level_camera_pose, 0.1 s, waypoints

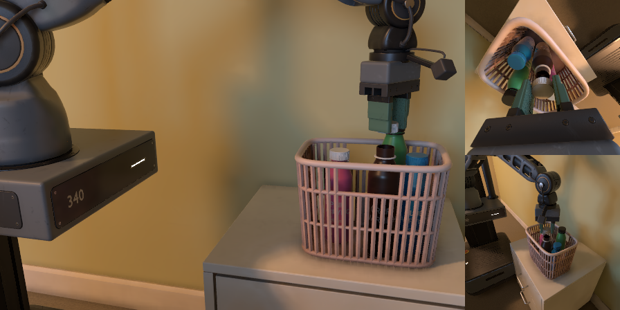R 256 163 762, 0 100 -1, -78 -1 -63, 34. Camera 408, -1 27 96, 100 4 0
R564541440500600499422499437034

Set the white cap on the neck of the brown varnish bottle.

R564545441500600499422500437000
